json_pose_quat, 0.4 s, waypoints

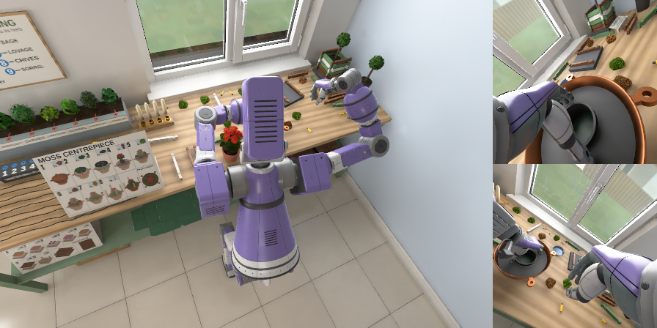R 423 -370 1132, 0 0 -100, 99 15 0, 14, tips 15 32 125, 24 61 126, 6 61 125, -10 40 66. L 525 -181 905, 0 0 -100, -94 34 0, 96, tips 16 15 121, 21 -109 123, 4 -109 124, -13 -109 120. Base. Camera -343 237 1947, 50 -20 -84, -24 -97 9
{"right": {"position": [0.423, -0.370, 1.132], "rotation": [0.001, 0.652, 0.758, -0.001], "gripper": 0.014, "thumb": [0.015, 0.032, 0.125], "index": [0.024, 0.061, 0.126], "middle": [0.006, 0.061, 0.125], "ring": [-0.010, 0.040, 0.066]}, "left": {"position": [0.525, -0.181, 0.905], "rotation": [0.001, 0.574, -0.819, 0.000], "gripper": 0.096, "thumb": [0.016, 0.015, 0.121], "index": [0.021, -0.109, 0.123], "middle": [0.004, -0.109, 0.124], "ring": [-0.013, -0.109, 0.120]}, "base": [0.000, 0.000, 0.000]}

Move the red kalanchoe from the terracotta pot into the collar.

{"right": {"position": [0.423, -0.369, 1.132], "gripper": 0.015, "thumb": [0.015, 0.032, 0.124], "index": [0.024, 0.061, 0.125], "ring": [-0.010, 0.040, 0.065]}, "left": {"position": [0.525, -0.180, 0.980], "thumb": [0.015, 0.015, 0.121]}}
